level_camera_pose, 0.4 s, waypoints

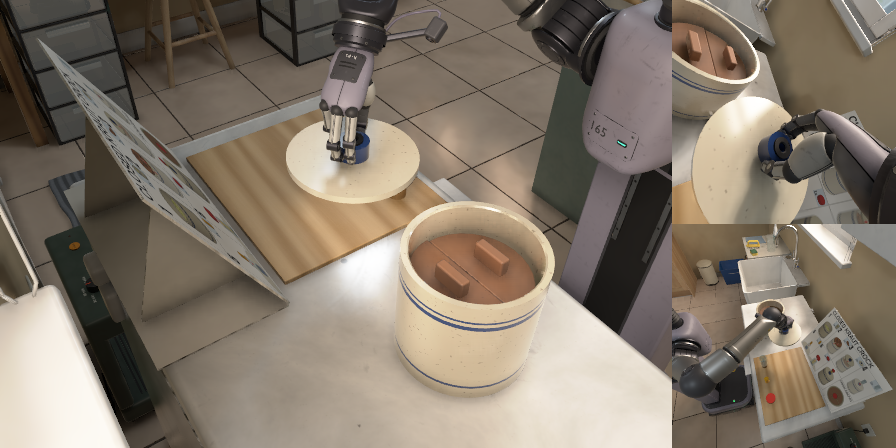R 13 478 660, 0 100 0, -39 0 -92, 35, tips 13 15 105, 20 62 105, 5 62 105, -9 35 47. Base. Camera 684, -1 68 73, 100 2 0
R503620415500600500461500408035t500500500i500500500m500500500r500500500 B500500500

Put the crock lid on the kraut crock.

R531613384500600500492500400020t501520496i499490498m500490497
